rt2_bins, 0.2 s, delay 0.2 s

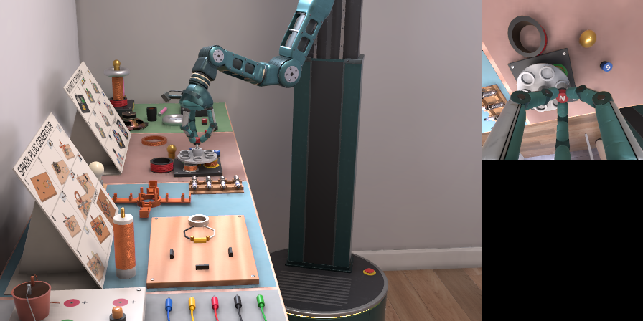R 429 -323 884, 0 0 -100, -90 43 0, 15, tips 0 -16 151, 13 8 151, -14 8 151. Base. Camera 2322 259 1470, -92 -22 -31, -23 97 1

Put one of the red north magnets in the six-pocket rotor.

0 128 128 123 128 128 128 255 128 128 128 128 128 128 128 128 128 128 128 128
